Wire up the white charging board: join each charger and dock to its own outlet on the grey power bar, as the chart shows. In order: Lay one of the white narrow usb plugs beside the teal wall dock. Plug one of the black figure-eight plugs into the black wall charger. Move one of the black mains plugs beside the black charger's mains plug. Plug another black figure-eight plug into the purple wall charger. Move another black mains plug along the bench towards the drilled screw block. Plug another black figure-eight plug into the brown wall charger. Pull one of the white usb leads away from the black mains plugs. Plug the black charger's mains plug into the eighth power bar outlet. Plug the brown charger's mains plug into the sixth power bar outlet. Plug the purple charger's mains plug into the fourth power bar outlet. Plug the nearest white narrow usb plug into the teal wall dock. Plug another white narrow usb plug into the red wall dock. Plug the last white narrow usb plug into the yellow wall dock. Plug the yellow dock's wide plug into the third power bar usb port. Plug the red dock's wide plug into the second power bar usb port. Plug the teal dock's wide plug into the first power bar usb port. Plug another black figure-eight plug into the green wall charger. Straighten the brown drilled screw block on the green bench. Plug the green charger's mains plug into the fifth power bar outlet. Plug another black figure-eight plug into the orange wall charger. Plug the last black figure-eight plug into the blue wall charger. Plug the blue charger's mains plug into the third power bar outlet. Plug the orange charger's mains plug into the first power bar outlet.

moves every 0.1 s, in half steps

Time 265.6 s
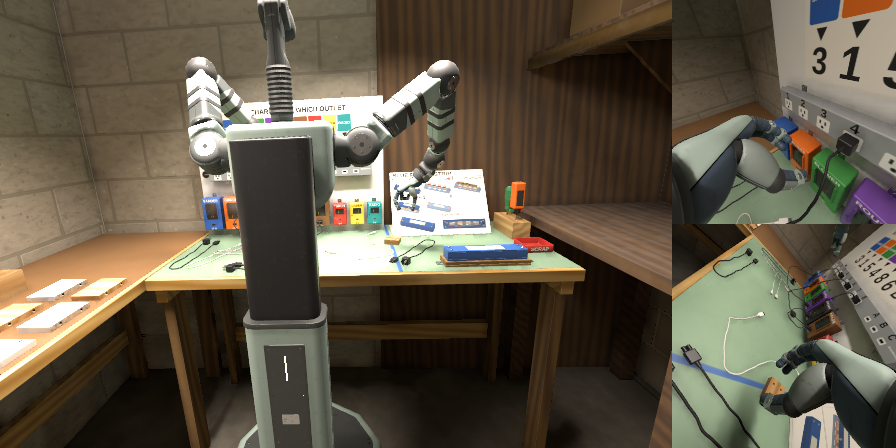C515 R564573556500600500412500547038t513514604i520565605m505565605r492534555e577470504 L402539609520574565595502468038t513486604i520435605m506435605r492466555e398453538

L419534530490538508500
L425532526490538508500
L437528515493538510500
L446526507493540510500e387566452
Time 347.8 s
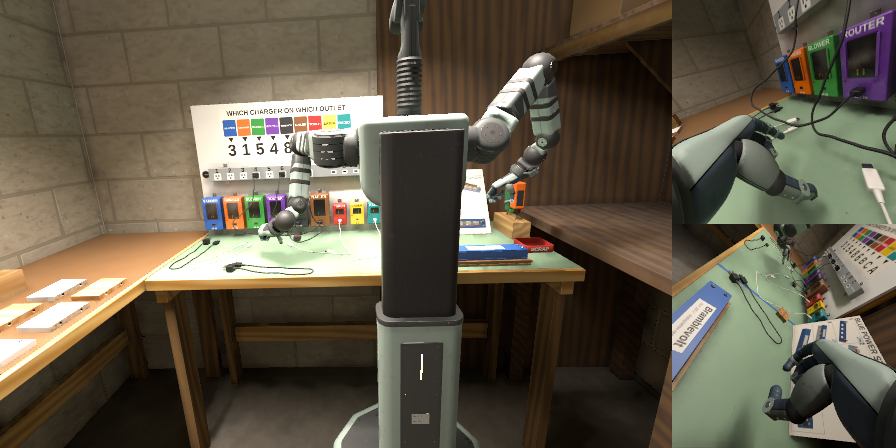C515 R649573552500600500412500547014t514521590i514558591m505537562r491533555e653465517 L431602574500579561594522472049t513503604i512419605m506464562r492466555e472511563

L428462465487486489500e644546535
L438462467489486486500e615574513
L446460466491488488500e582594494
L452462468491490488500e541602484
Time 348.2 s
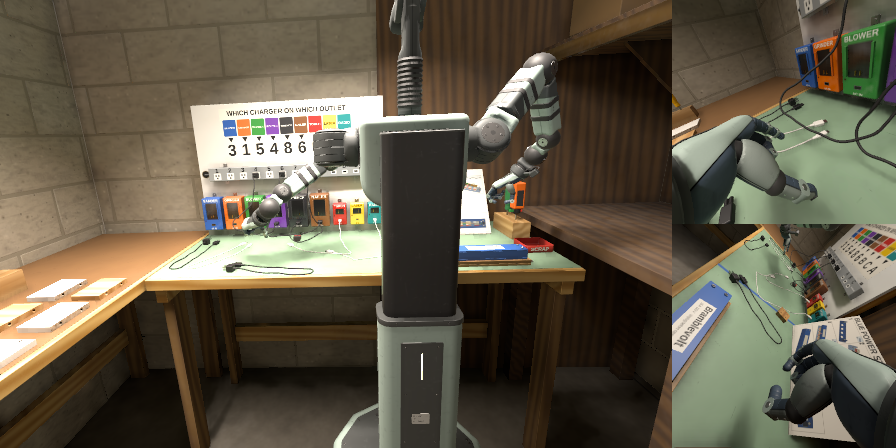C515 R650573552500600500412500547014t514521590i514558591m505537562r491533555e653465517 L420595567501583556597513479049t513503604i512419605m506464562r492466555e496525567

L458462468493490486500e505606476
L465462470495490486500e469584471
L469462469497490486500e433542479
L473462471497492486500e418498492
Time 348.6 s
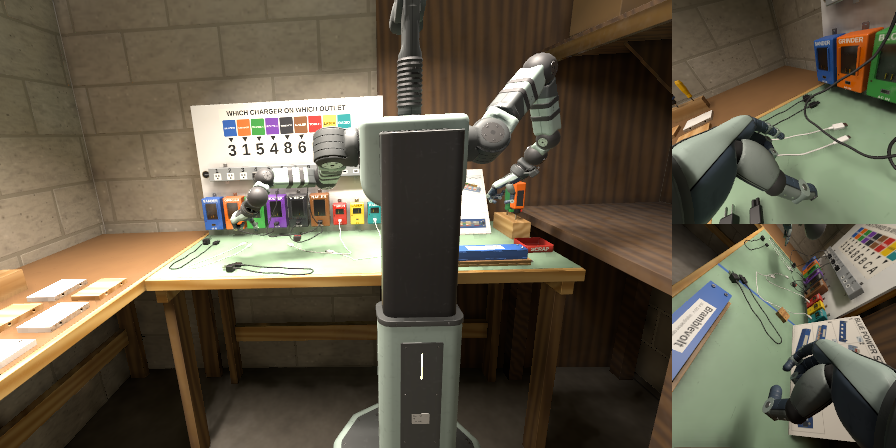C515 R650573552500600500412500547014t514521590i514558591m505537562r491533555e653465517 L412587561504585553599504487049t513503604i512419605m506464562r492466555e491542562

L483474481
hold
hold
hold
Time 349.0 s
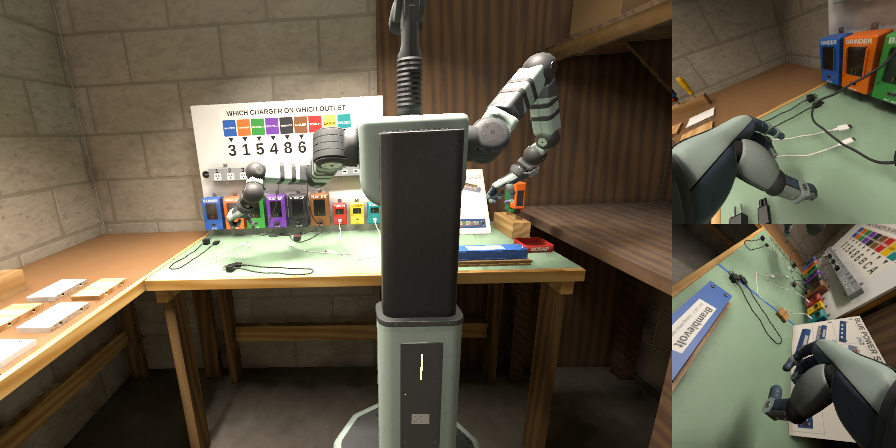C515 R649573552500600500412500547014t514521590i514558591m505537562r491533555e653465517 L410584559506585552599500488049t513503604i512419605m506464562r492466555e483540562

hold
hold
hold
L500498496
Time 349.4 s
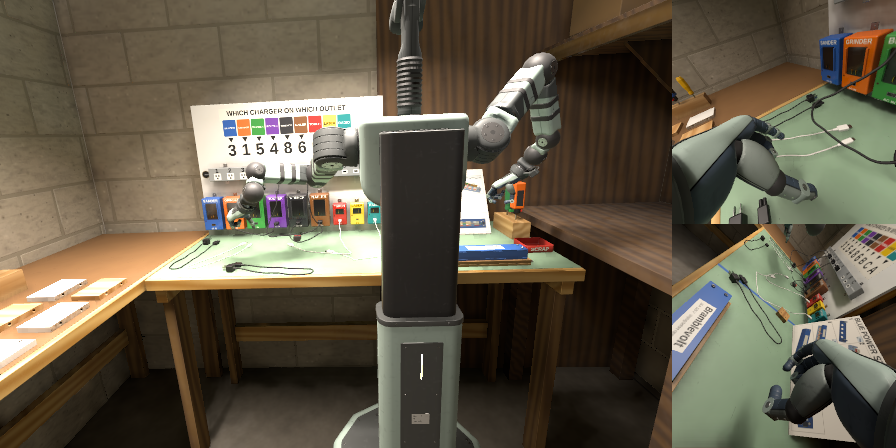C515 R649573552500600500412500547014t514521590i514558591m505537562r491533555e653465517 L410584559506585552599500488049t513503604i512419605m506464562r492466555e483540561

hold
L500498496
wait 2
B499499495
B496495482
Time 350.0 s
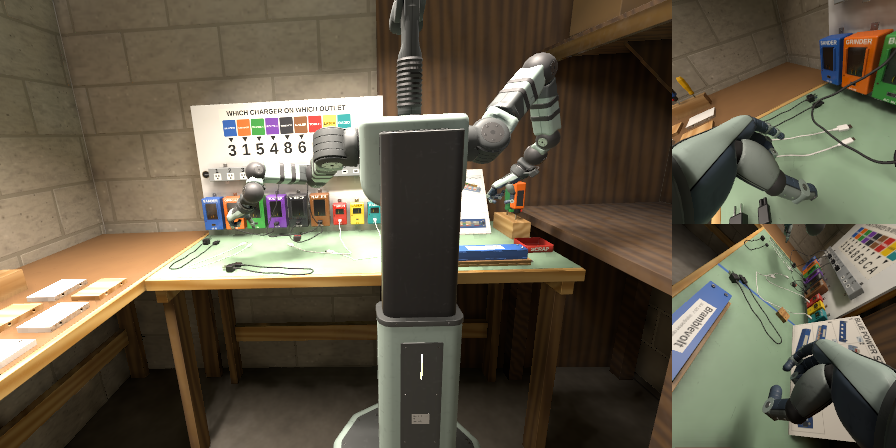C515 R650573552500600500412500547014t514521590i514558591m505537562r491533555e653465517 L410584559506585552599500488049t513503604i512419605m506464562r492466555e483540562

B491490464
B487486448
B484484438
B484484436
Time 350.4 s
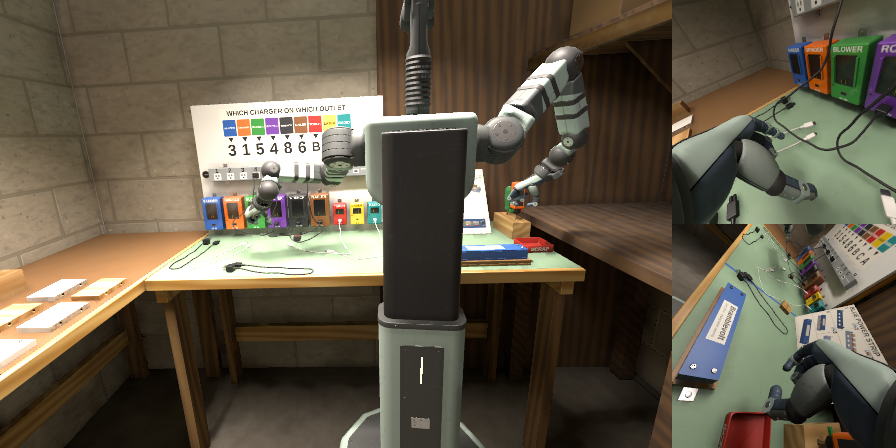C515 R664573533500600500419500558014t514521590i514558591m505537562r491533555e663465497 L428584572513585551597500475049t513503604i512419605m506464562r492466555e500540565

B486485443
B489488456
B494493475
hold
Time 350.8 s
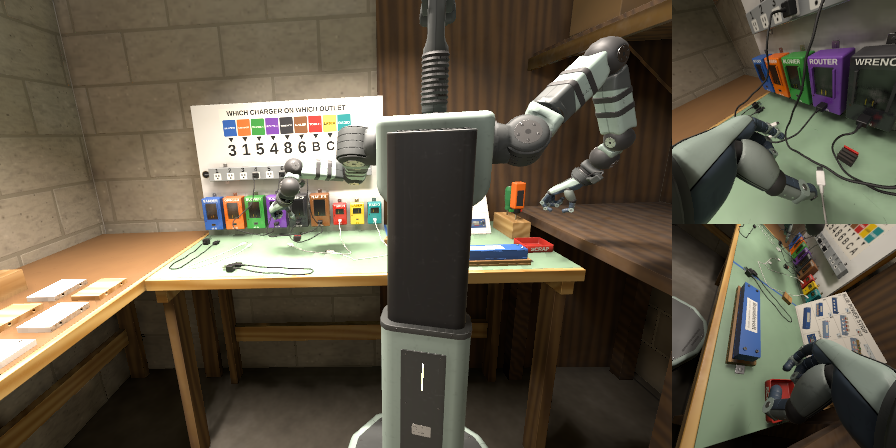C515 R676573512500600500427500568014t514521590i514558591m505537562r491533555e670465478 L447583582519585549593501462049t513503604i512419605m506464562r492466555e518540565

hold
hold
hold
hold
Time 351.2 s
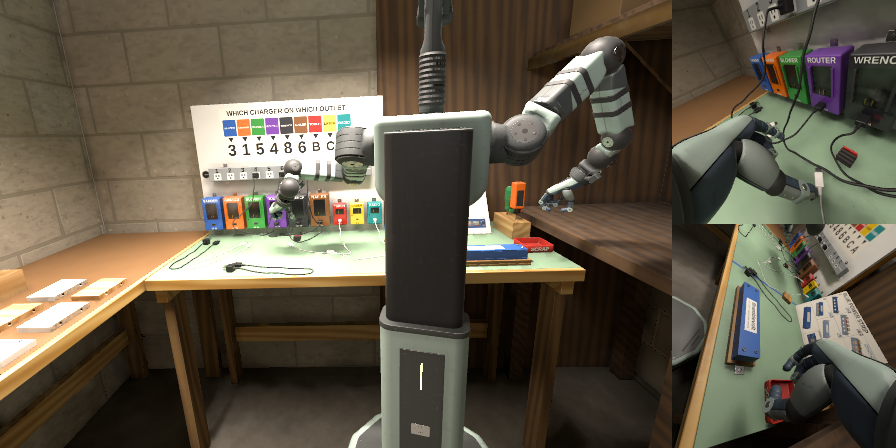C515 R675573513500600499427501568014t514521590i514558591m505537562r491533555e670465478 L446584583520585549593500462049t513503604i512419605m506464562r492466555e517540566

hold
hold
hold
hold
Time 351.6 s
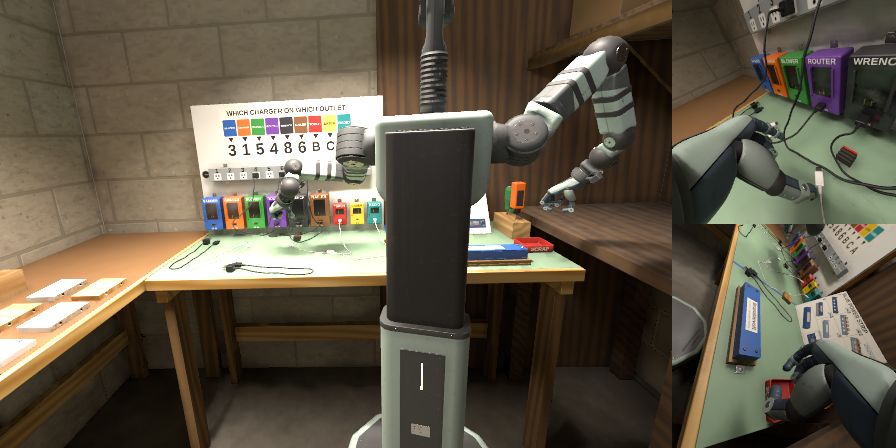C515 R676573512500600500427500568014t514521590i514558591m505537562r491533555e670465478 L447584582520585549593500462049t513503604i512419605m506464562r492466555e517540566

L465518482e460482507
L434534465e419466510
L413546453e391466500
L409548446502500499500e389494482
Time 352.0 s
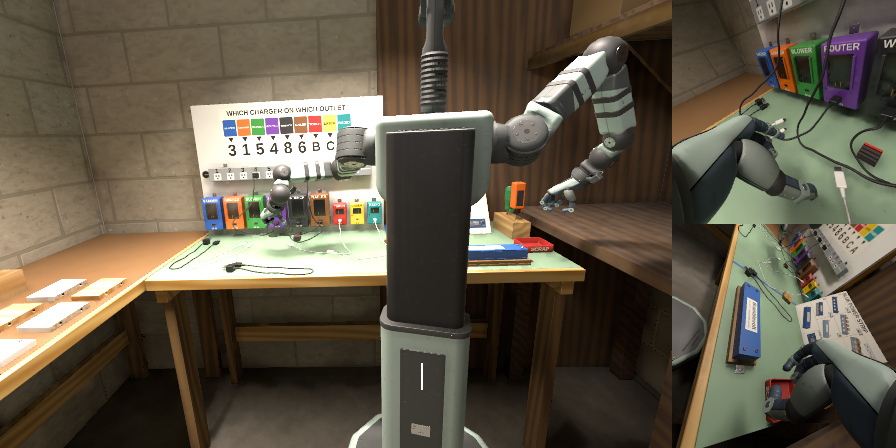C515 R676573513500600500427500568014t514521590i514558591m505537562r491533555e670465478 L436590577520585549593500462049t513503604i512419605m506464562r492466555e503535566

L413542434502502499500
L418532430
L410526449502500499500
L400528478501500497500
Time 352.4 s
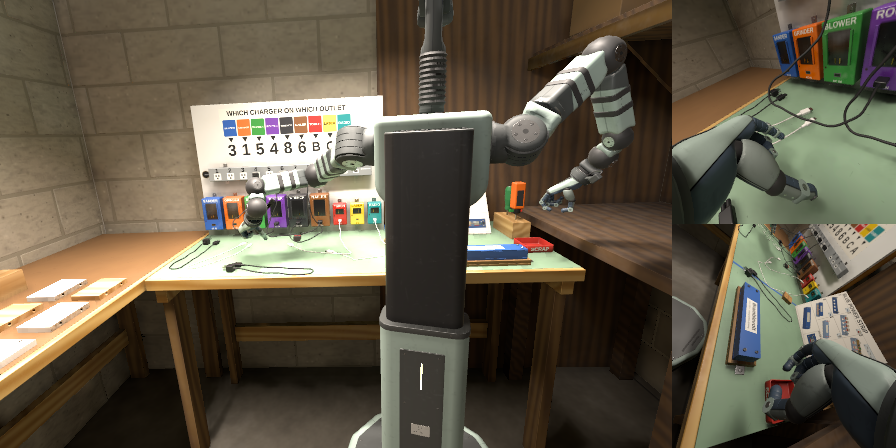C515 R675573513500600500427500568014t514521590i514558591m505537562r491533555e670465478 L420597566521584549592500461049t513503604i512419605m506464562r492466555e481539558

L396536504
L406544520
L438548531501500502500
L470546531
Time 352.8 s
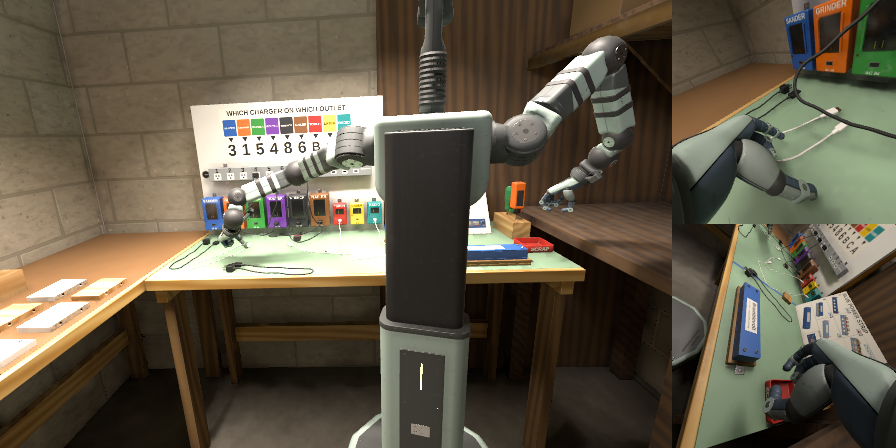C515 R675573513500600500427500568014t514521590i514558591m505537562r491533555e670465478 L399607568523584550592499460049t513503604i512419605m506464562r492466555e467536549

L492530521
hold
hold
hold
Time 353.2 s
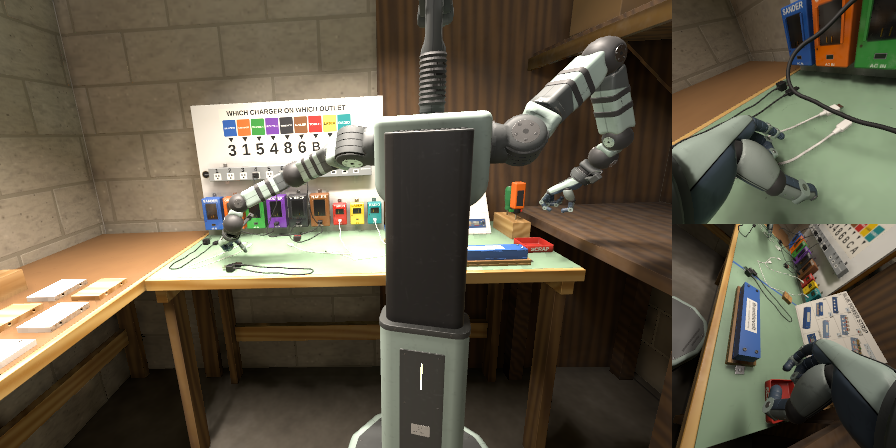C515 R675573513500600500427500568014t514521590i514558591m505537562r491533555e670465478 L398611571522584550592499460049t513503604i512419605m506464562r492466555e466536548

hold
hold
L502498499
L504498499
L504498499
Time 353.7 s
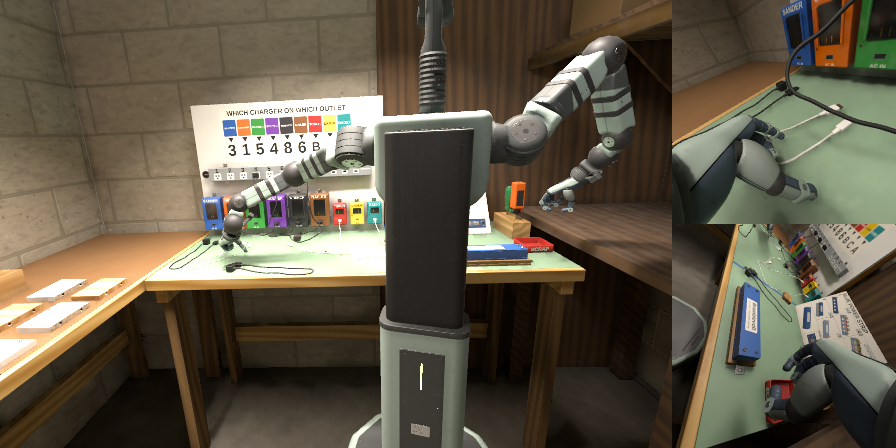C515 R675573513500600500427500568014t514521590i514558591m505537562r491533555e670465478 L398611571522584550592500461049t513503604i512419605m506464562r492466555e466536548

hold
hold
hold
L511498520499498498500
L522496543499498496500
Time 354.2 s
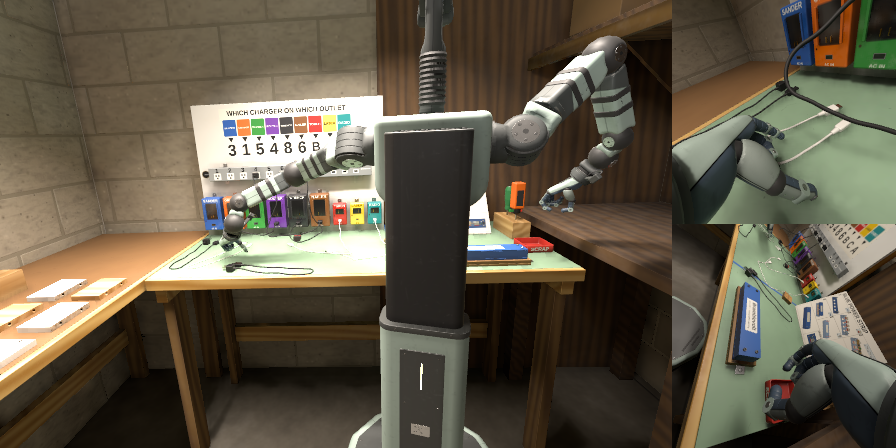C515 R675573512500600500427500568014t514521590i514558591m505537562r491533555e670465478 L399610572522584550592499461049t513503604i512419605m506464562r492466555e467536549

L531494555498500494500e528488529
L530494553498500492500e527490525
L530494553498500492500
L527494552498500494500
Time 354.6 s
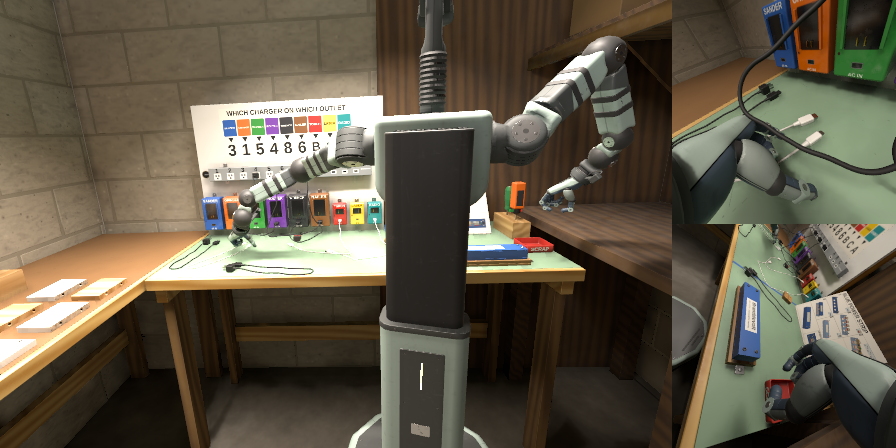C515 R675573513500600500427500568014t514521590i514558591m505537562r491533555e670465478 L405610584526584548592494461049t513503604i512419605m506464562r492466555e472533554

L527494552498500494500
L527498550498498494500
L517508532
L508516512499500498500
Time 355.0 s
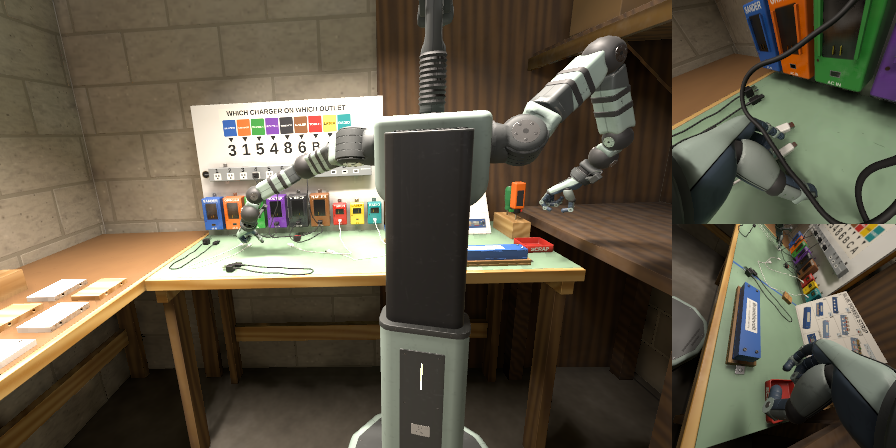C515 R675573513500600500427500568014t514521590i514558591m505537562r491533555e670465478 L410610593529583548592490462049t513503604i512419605m506464562r492466555e475531557

L501516497
L497510497
L488504502
L481500506
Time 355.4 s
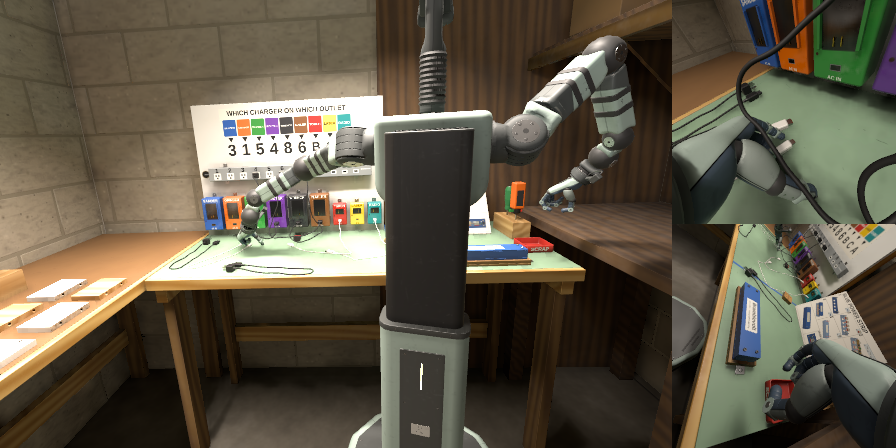C515 R675573512500600500427500568014t514521590i514558591m505537562r491533555e670465478 L409612594529583547592490462049t513503604i513420606m506464562r492466555e474532555

L475500508
L473500509i500498500
L480500504
hold
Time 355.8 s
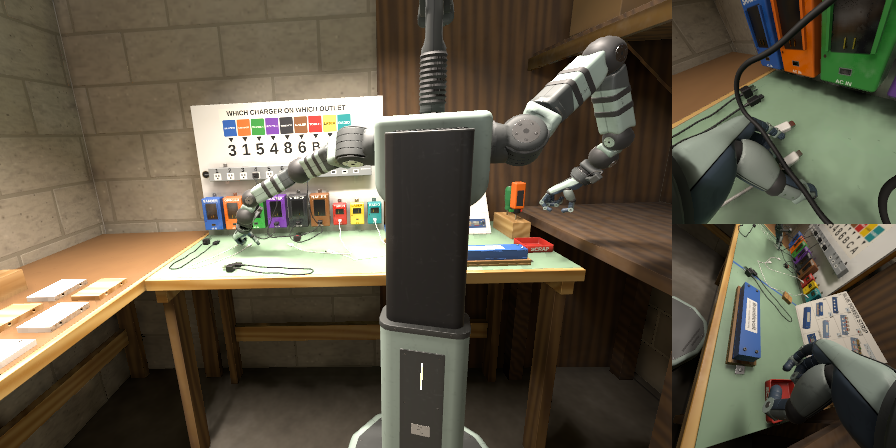C515 R675573513500600500427500568014t514521590i514558591m505537562r491533555e670465478 L405613596529583547592490462049t513503604i513419606m506464562r492466555e469534552

Li499498499
hold
L501500497501500502500t500499499i499500499
L500504494502494508500t500496495i499504495
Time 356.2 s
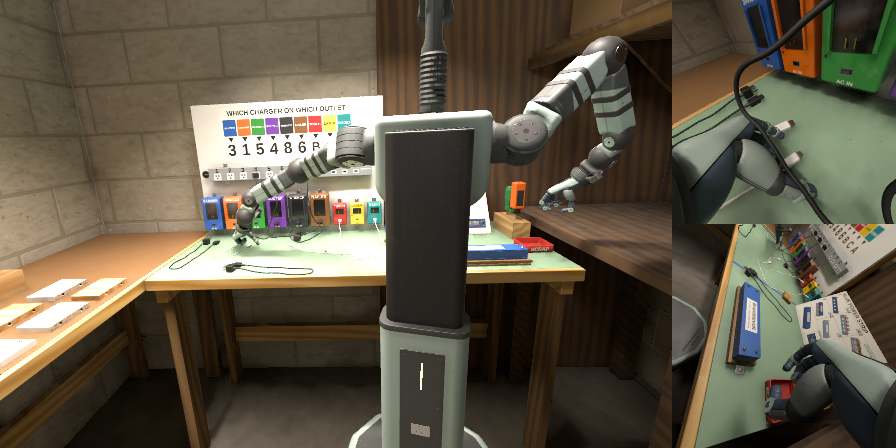C515 R675573513500600500427500568014t514521590i514558591m505537562r491533555e670465478 L404613596529583547592490462049t513502604i513418605m506464562r492466555e469534552

L499508492504488511500t500491490i500508492
L501508491504486513500t500489487i500511488
L502506493506488511500t500489490i500510490
L503504495t501490495i501510494
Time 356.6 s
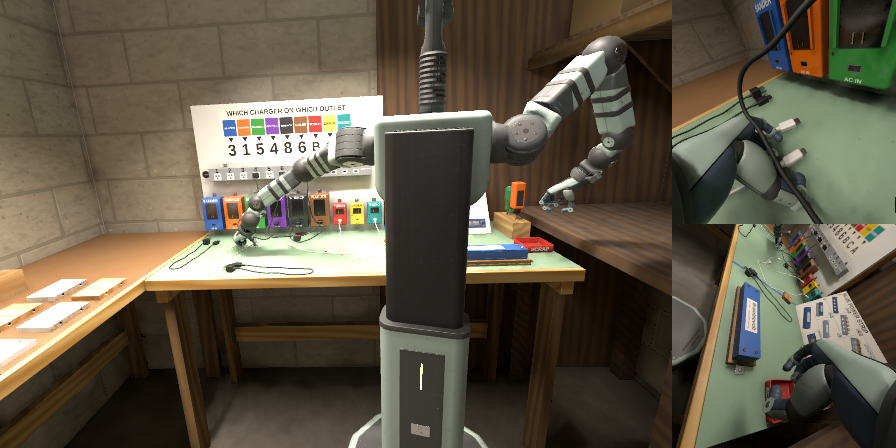C515 R675573513500600500427500568014t514521590i514558591m505537562r491533555e670465478 L404614595518584551595498469033t513492594i513429595m506464562r492466555e474533555

L501502496501498502500t501490498i501510498
L501504496t501495500i501505500
L501508497t500498500i500505500
L500512500i500504500
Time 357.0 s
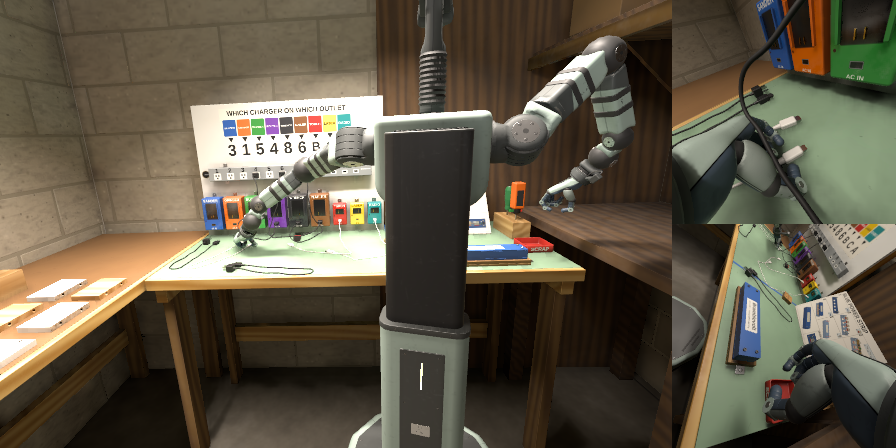C515 R675573513500600500427500568014t514521590i514558591m505537562r491533555e670465478 L404616595516584552595500470019t514483591i514439592m506464562r492466555e474534555

L499512498
Lt500498500
L501506497t499497499i500503499
Lt500488497i502511496m500500498r500500498
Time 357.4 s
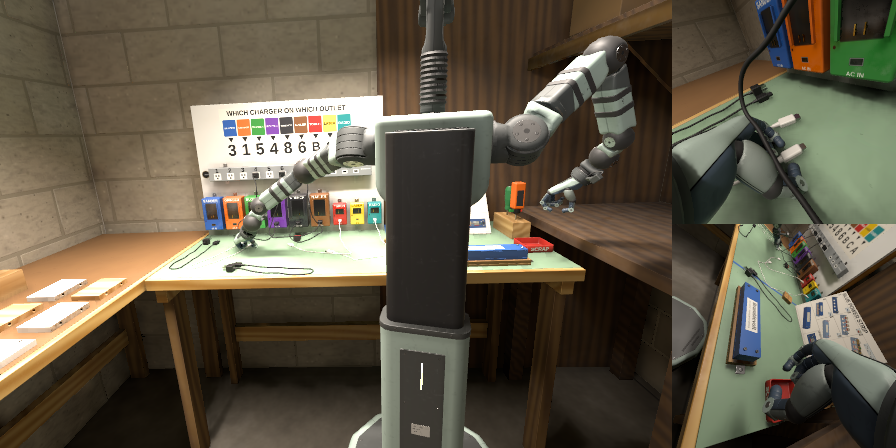C515 R676573512500600500427500568014t514521590i514558591m505537562r491533555e670465478 L404617595516584552595500470017t515482591i514442591m506464562r492466555e474535555

Lt501481493i504517491m500500497
Lt501484495i503514494r500500497
Lt499506502i497491504m500500502r500500502
Lt499507502i494489504m500500502
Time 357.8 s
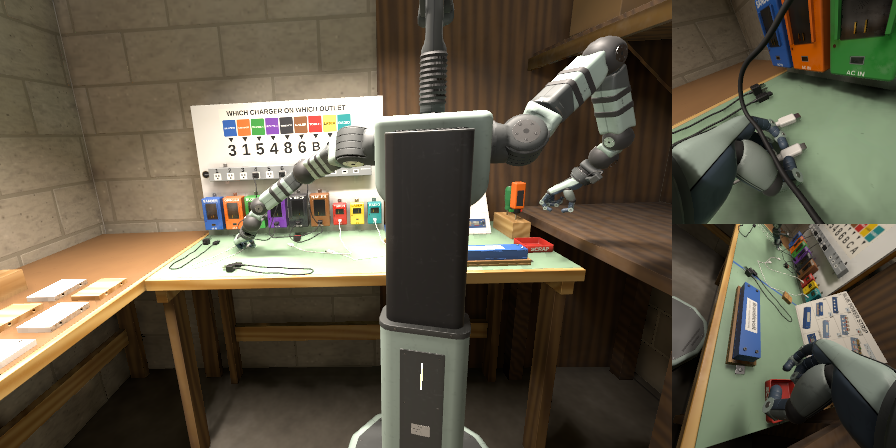C515 R675573513500600500427500568014t514521590i514558591m505537562r491533555e670465478 L404617595516584552595500470003t515473588i519451588m506464560r492466553e474535555

Lt499506502i496496503
L501500497t499501501i499504500m500500499r500500499
L499500498t500498500i501507499m500500497
Lr500500497
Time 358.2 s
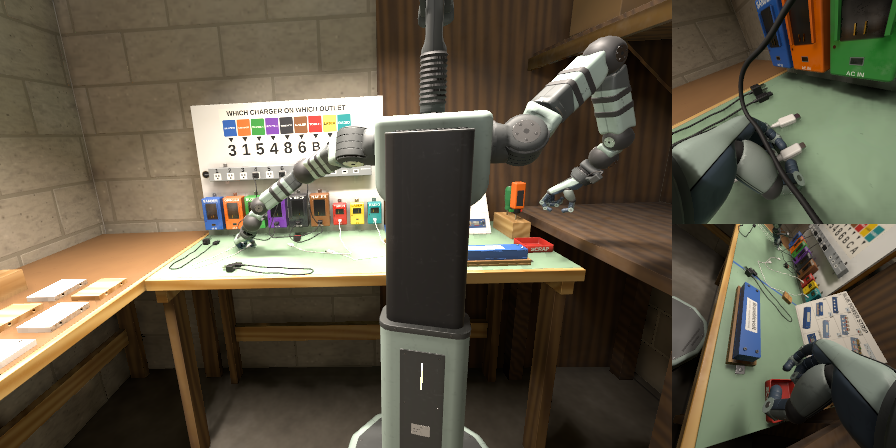C515 R675573513500600500427500568014t514521590i514558591m505537562r491533555e670465478 L404617595516584552595500470008t515477590i515448591m506464561r492466554e474535555

Lt500497499i501504499m500500497
L501494497t500497500m500500497r500500498e510502505
L501488497i500502500r500500498e511498507
L502486499m500500498r500500498
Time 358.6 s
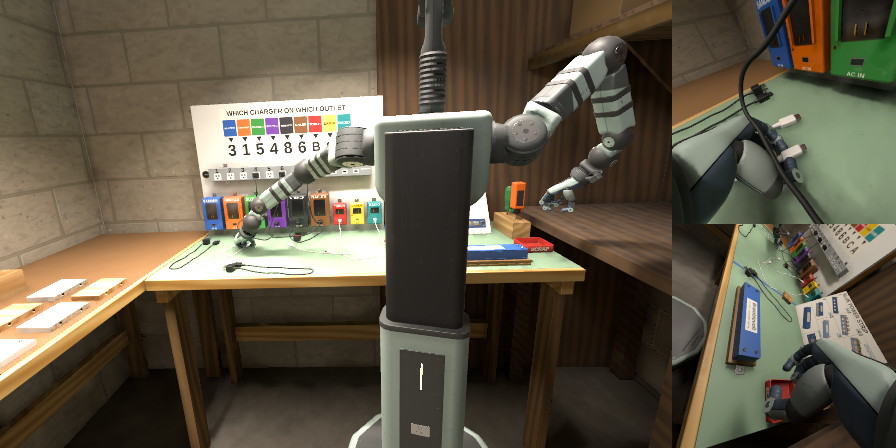C515 R675573513500600500427500568014t514521590i514558591m505537562r491533555e670465478 L404616595516584552596500470004t515474590i516451590m506464557r492466552e475535555

L502484499m500499499
Li500502500r500499499
L499494498t500498500m500500501
hold
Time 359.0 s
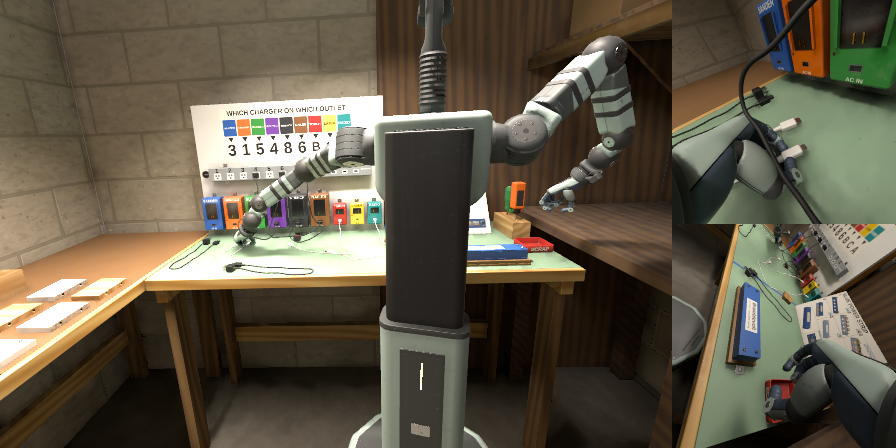C515 R675573513500600500427500568014t514521590i514558591m505537562r491533555e670465478 L404614595516584552595500470004t515474590i515451591m506463556r492466550e475533556

Li500503499
L500498494t500496499r500500501
L496494474t500493497i501507497
L492488450500502500500t501489495i502510495m500499499r500500499
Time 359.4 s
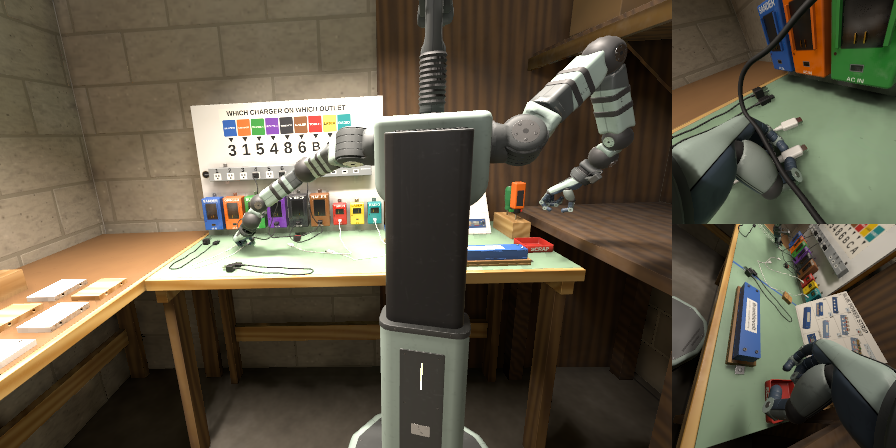C515 R675573513500600500427500568014t514521590i514558591m505537562r491533555e670465478 L404614593516584552595500470003t514473590i515452592m506464557r492465551e475533556

L492484423500508500500t501488494i502511493m500500498r500500498
L494482405500512500500i503512493
L508482394500518500500t502487493i502513492m500500498r500499498e489534478
L523482396500524500500t502484492i500515490e496552476
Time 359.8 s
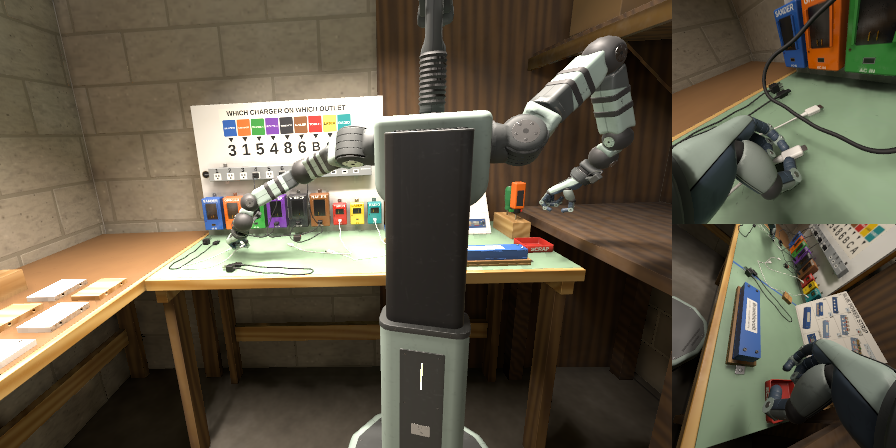C515 R675573513500600500427500568014t514521590i514558591m505537562r491533555e670465478 L403611578519584551594500465003t514473590i516452592m506463555r492465549e473536553

L537478414500520500500t503482490i504517488m500499498r500499498e510558478
L540474434502512499500t503479488i504519486
L528482463501506497500t503477486i504520484
L512492486t504475484i505522482
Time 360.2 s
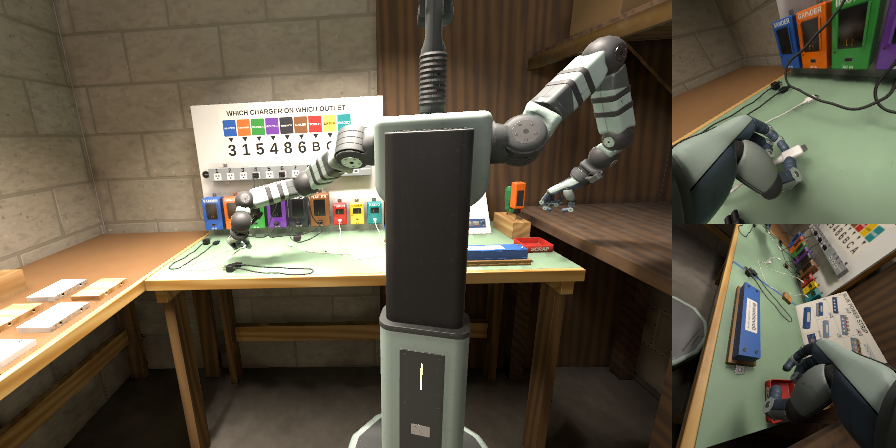C515 R675573513500600500427500568014t514521590i514558591m505537562r491533555e670465478 L410606561525584549589501454003t514473591i516452592m506462553r492464547e475546550

Lt504477485i505521483
Lt504481489i504518487m500499499r500499499
Lt503486492i503514490m500499498
Lt502488493i503512492
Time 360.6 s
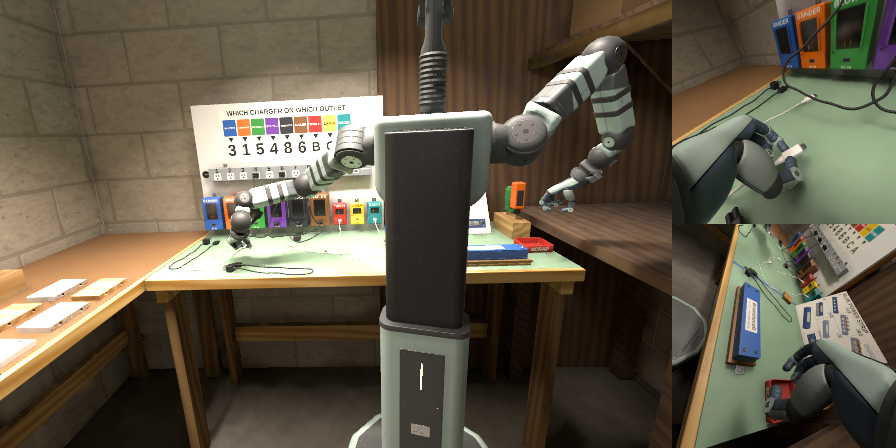C515 R675573513500600500427500568014t514521590i514558591m505537562r491533555e670465478 L410606561526584548588500453004t515473591i515452592m506462552r492463546e475547550

Lm500501500
hold
hold
Le495490504
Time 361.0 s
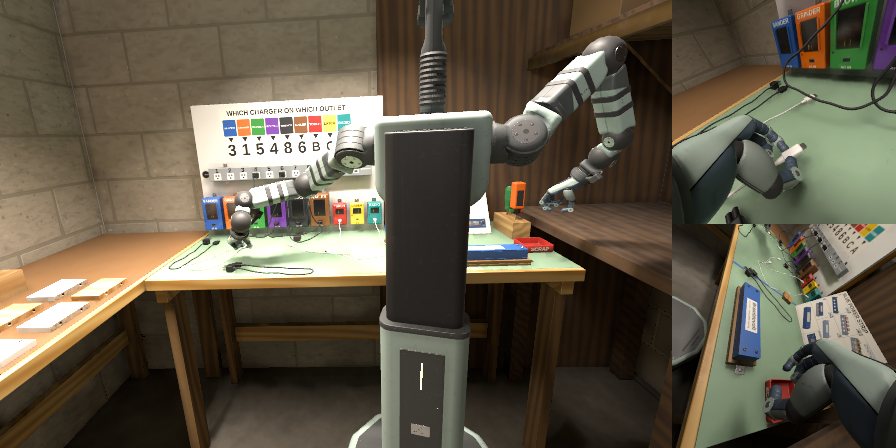C515 R675573513500600500427500568014t514521590i514558591m505537562r491533555e670465478 L410606561526584548588500453003t515473591i515452592m506463552r492463546e475547550

Le486478502
Le478466503
Le473458500
L499496498e472456499
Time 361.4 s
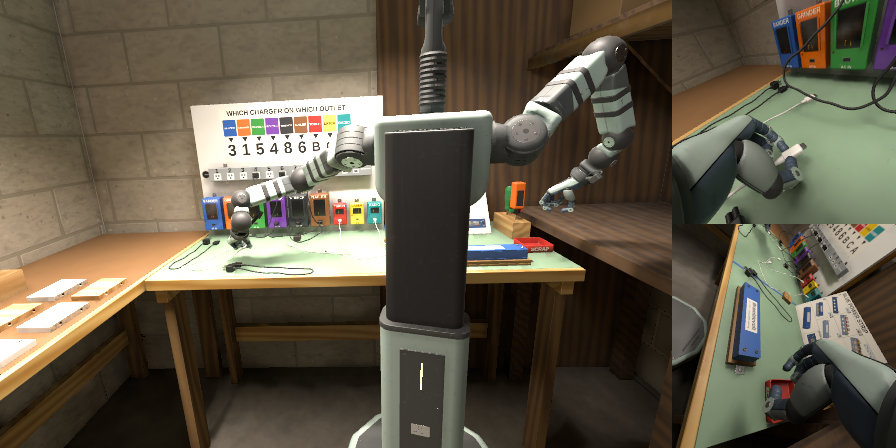C515 R675573513500600500427500568014t514521590i514558591m505537562r491533555e670465478 L410606561525584549589500454003t515473591i515452592m506463552r492463546e471540550

Le472456497
Le473458494
Le472456490
Le471454488
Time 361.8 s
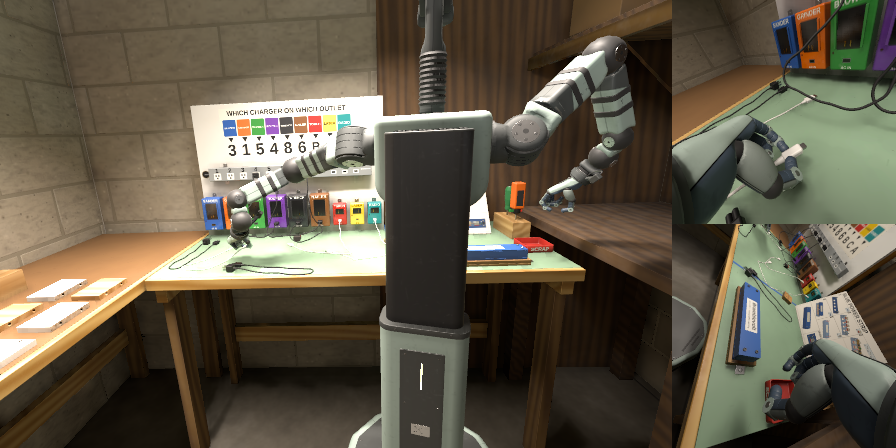C515 R675573513500600500427500568014t514521590i514558591m505537562r491533555e670465478 L410606561525584548589500454003t515473591i515452592m506463552r492463546e465531548

Le471458482
L499498498501502502500e470458480
Le472460478
Le474462479
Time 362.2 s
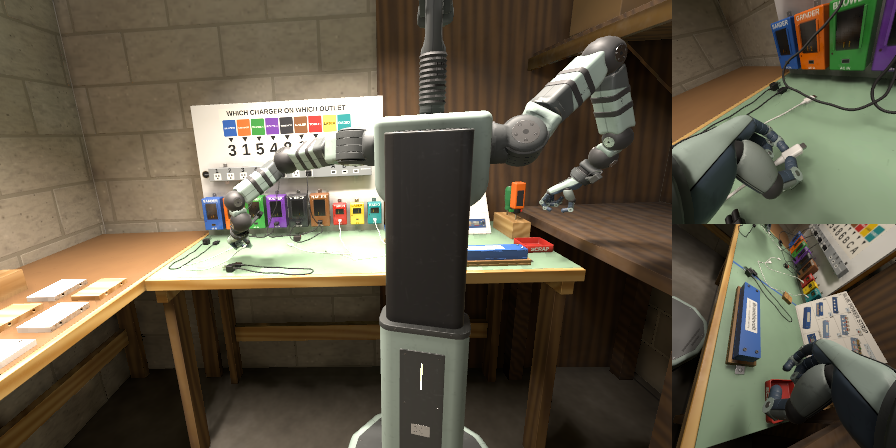C515 R675573513500600500427500568014t514521590i514558591m505537562r491533555e670465478 L410606561525584548588501453003t515473591i515452592m506463552r492463546e459523544

Le475464476
Le475466476
L499496498e478470471
Le481476475
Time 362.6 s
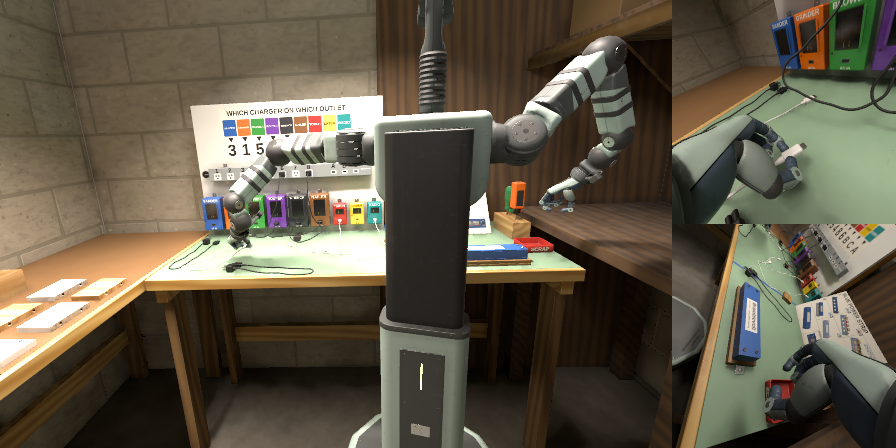C515 R675573513500600500427500568014t514521590i514558591m505537562r491533555e670465478 L410606561525584548588500453003t515473591i515452592m506463552r492463546e454516539

Le481476473
Le485480473
Le485482473
Le486486475
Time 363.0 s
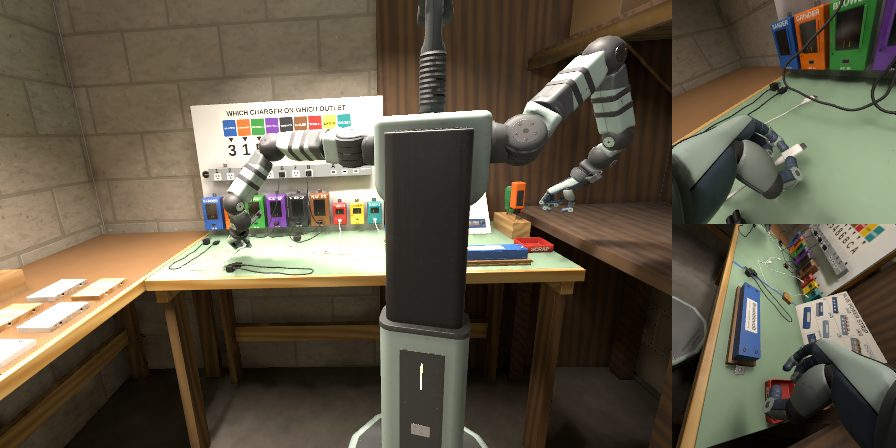C515 R675573513500600500427500568014t514521590i514558591m505537562r491533555e670465478 L410606561526584548588500453003t515473591i515452592m506463552r492463546e450512533

Le488486477
Le488488477
Le491488478
Lt500488494r500501501e492492482
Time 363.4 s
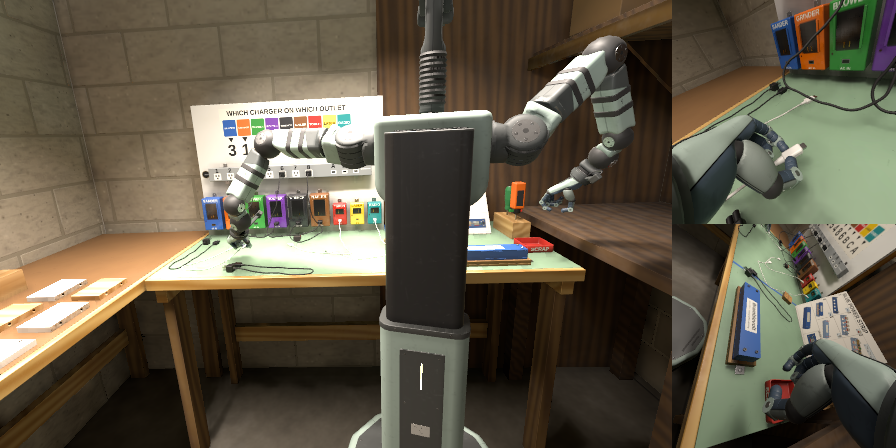C515 R675573513500600500427500568014t514521590i514558591m505537562r491533555e670465478 L410606561526584548588500453003t515473591i515452592m506463552r492463546e448509528

Le493494484
Le494490481
L501476496500502500500
L502438493500508500500
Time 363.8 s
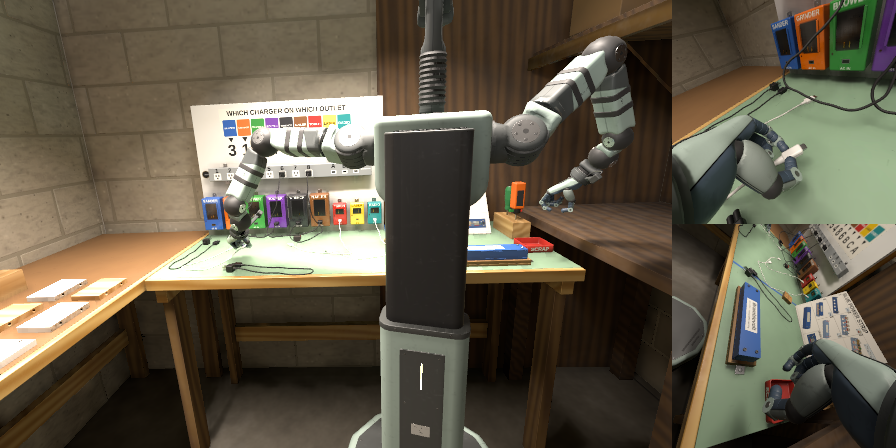C515 R675573513500600500427500568014t514521590i514558591m505537562r491533555e670465478 L410605561526584548588500453003t515473591i515452592m506463552r492464547e446507526

L503404491501514502500
L507390489500518500500e525438525
L509384489500520500500t501485492i503514490
L510382491500520500500t502483490i504516488e525440511
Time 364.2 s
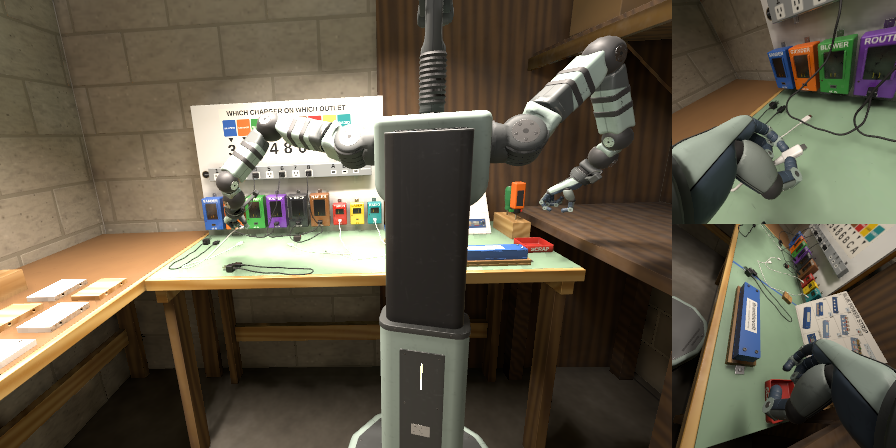C515 R675573513500600500427500568014t514521590i514558591m505537562r491533555e670465478 L411584559531584545582500443003t515473591i515452592m506463552r492464547e452495531

L513384489500522500500t502481489i504518487e522436497
L518386490501524497500t503479487i505520485e519432481
L522388489499526498500t503477485i505521482e522430476
L530388490500528500500t503476484i505522481e525426469
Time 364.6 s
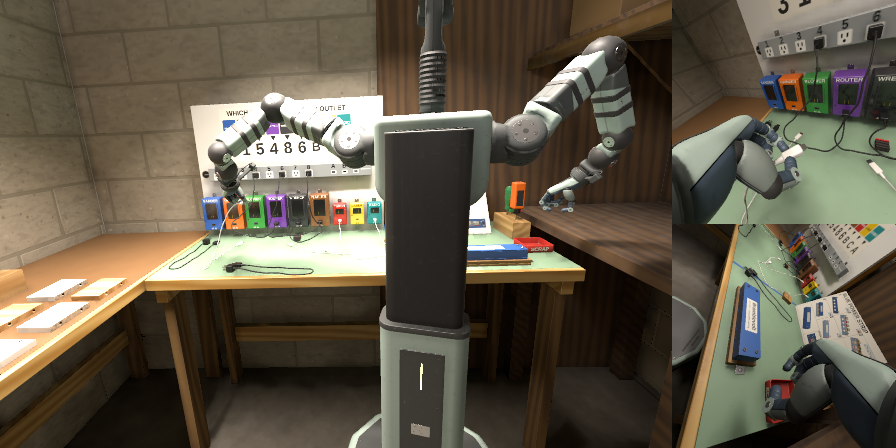C515 R675573513500600500427500568014t514521590i514558591m505537562r491533555e670465478 L415560558538584539572500430003t515473591i515452592m506463552r492464547e456480529

L542394493500530500500t503477485i505521483e530422457
L556404492500534500500t502479487i504519485e533426453
L572428495500538500500i504520484e534438462
L590462498500538500500t503477485i505522482e534456483
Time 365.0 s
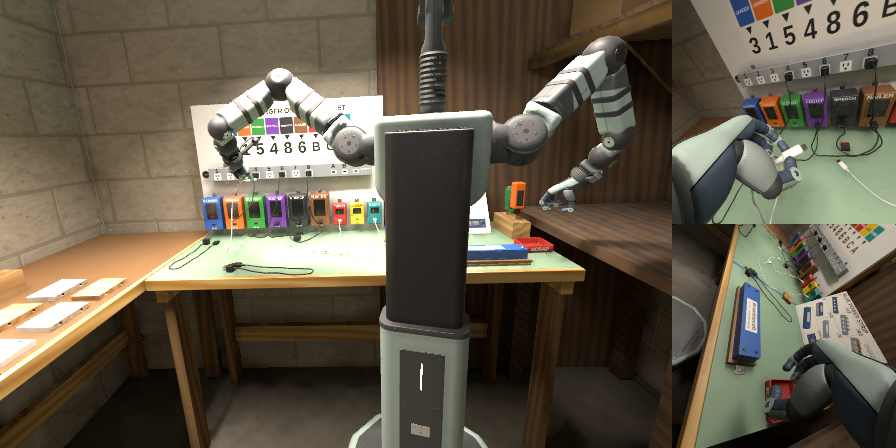C515 R675573513500600500427500568014t514521590i514558591m505537562r491533555e670465478 L424542557545584530556500417003t515473591i516452592m506463552r492464547e463465521

L601494501499538498500t503476483i505522480e530468496
L608518501499540498500e525480506
L607532499500538500500e519492519
L605542493500538500500e516496518
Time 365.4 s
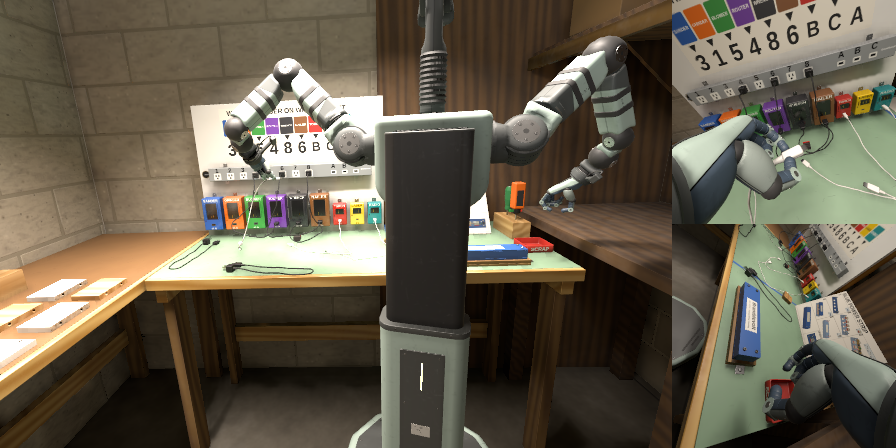C515 R675573513500600500427500568014t514521590i514558591m505537562r491533555e670465478 L448543557552584515528500404003t514473591i516452592m506463552r492464547e469460522

L601544488500538500500e510498511
L600548484501536497500
L599552480499536498500
L596556479500536500500
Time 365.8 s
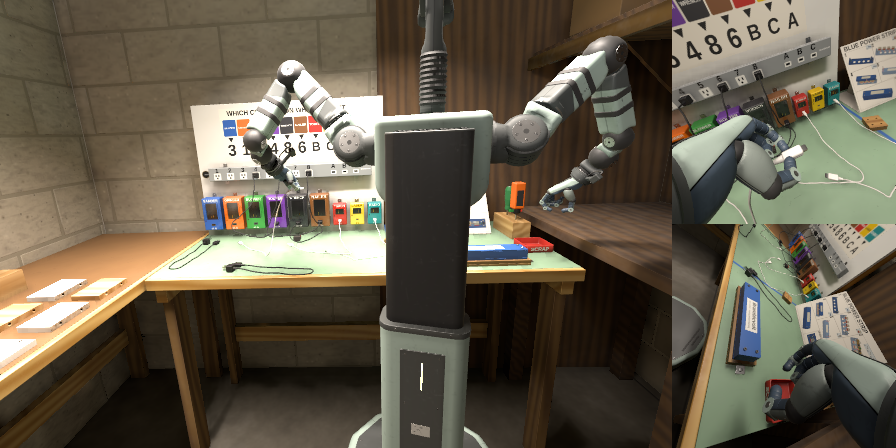C515 R675573512500600500427500568014t514521590i514558591m505537562r491533555e670465478 L470553553554584501502500400003t514473591i516452592m506463552r492464547e471461527

L594558480500534500500
L594558478500534500500
L593558476500534500500e502538550
L594562472500534500500e500544551
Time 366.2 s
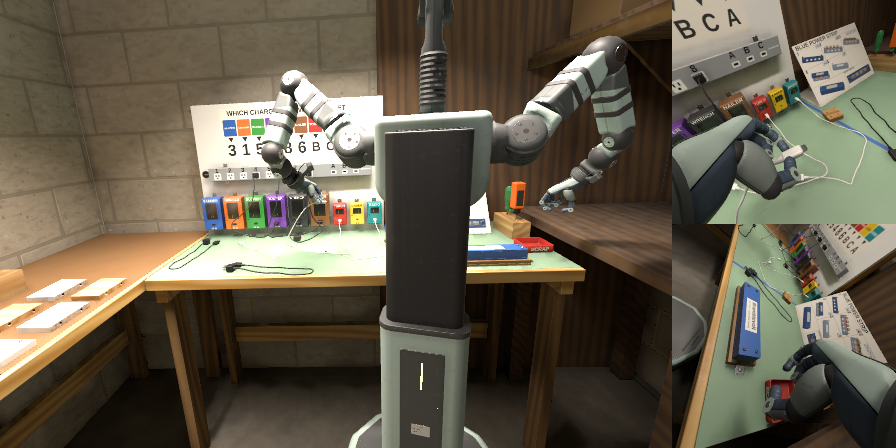C515 R675573513500600500427500568014t514521590i514558591m505537562r491533555e670465478 L487564549553584489480500402003t514473591i516452592m506463552r492464547e471467536

L592562472500534500500
L591560475500532500500
L590560473500530500500e485548526
L594558472500530500500e482554521
